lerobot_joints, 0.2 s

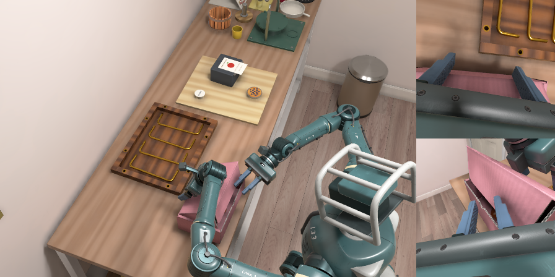R joints 82 61 -83 128 -74 20 -27, 412 -34 130, 28 91 -29, 96 -26 11, 29. L joints 102 19 -94 87 -108 78 76, 585 35 91, 52 -3 -85, 7 -99 8, 100. Torso joints 287. Base. Camera 57 747 1436, 34 -54 -77, -85 -53 0
{"right_j1.pos": 81.9, "right_j2.pos": 61.2, "right_j3.pos": -83.1, "right_j4.pos": 127.7, "right_j5.pos": -74.0, "right_j6.pos": 20.4, "right_j7.pos": -26.6, "right_grip.pos": 26, "left_j1.pos": 101.7, "left_j2.pos": 18.9, "left_j3.pos": -93.8, "left_j4.pos": 86.7, "left_j5.pos": -107.8, "left_j6.pos": 77.5, "left_j7.pos": 75.9, "left_grip.pos": 91, "t1.pos": 286.5, "forward.pos": 0.0, "left.pos": 0.0, "turn_left.pos": 0.0}

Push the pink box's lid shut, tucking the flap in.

{"right_j1.pos": 81.8, "right_j2.pos": 61.0, "right_j3.pos": -83.4, "right_j4.pos": 127.7, "right_j5.pos": -74.7, "right_j6.pos": 19.8, "right_j7.pos": -26.5, "right_grip.pos": 27, "left_j1.pos": 101.8, "left_j2.pos": 19.2, "left_j3.pos": -95.3, "left_j4.pos": 89.5, "left_j5.pos": -111.8, "left_j6.pos": 76.8, "left_j7.pos": 78.9, "left_grip.pos": 91, "t1.pos": 286.3, "forward.pos": 0.0, "left.pos": -0.1, "turn_left.pos": 0.0}
